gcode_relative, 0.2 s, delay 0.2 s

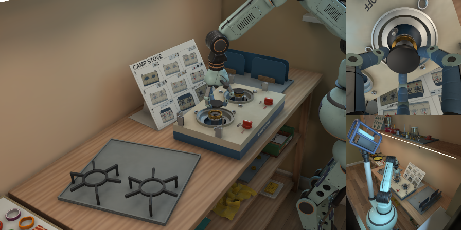R 411 393 968, 1 0 -100, 92 39 0, 54, tips 0 -35 146, 30 18 146, -30 16 146. Base. Camera -269 1634 1714, 51 -71 -49, -82 -57 -4

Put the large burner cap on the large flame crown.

G91 G1 X0.0 Y0.0 Z0.0 A0.0 B0.0 C0.0 S39.4
